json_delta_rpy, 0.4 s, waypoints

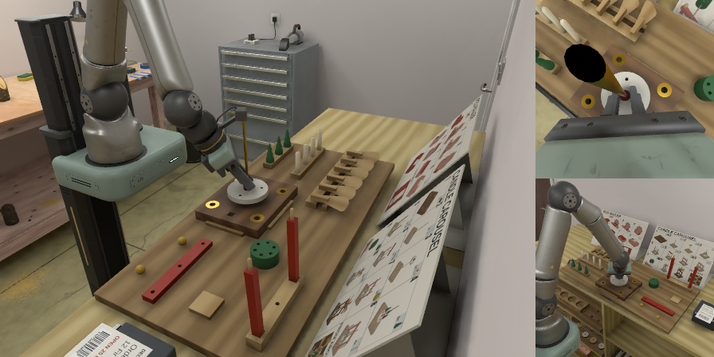R 480 -15 939, 42 38 -83, 64 -77 -2, 18. Base. Camera 903 -687 1381, -42 77 -48, 88 48 -1

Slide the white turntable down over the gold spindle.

{"arm": {"position": {"x": 0.0, "y": 0.0, "z": -0.2}, "grip": 0.27}, "base": {"forward": 0.0, "left": 0.2, "turn_left": 0.0}}
